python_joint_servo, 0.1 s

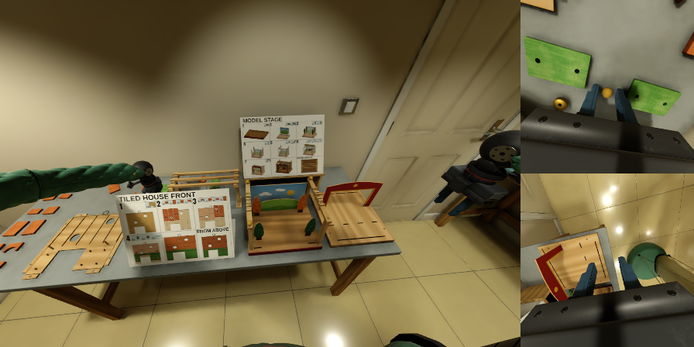R joints 87 107 -87 129 -90 88 112, 435 -621 292, 0 0 -100, -100 0 0, 40. L joints 83 53 -113 80 -89 61 -63, 827 489 -9, 0 0 -100, 100 0 0, 30. Torso joints 759. Base. Camera 144 -9 723, 76 -7 -65, -9 -100 0
right.servo_j([1.514, 1.865, -1.526, 2.244, -1.566, 1.544, 1.948])
right.gripper.move(0.040)
left.servo_j([1.448, 0.932, -1.976, 1.395, -1.557, 1.058, -1.099])
left.gripper.move(0.030)
torso.move(0.759)
base.move(0.000, 0.000, 0.000)

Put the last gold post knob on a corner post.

left.gripper.move(0.000)
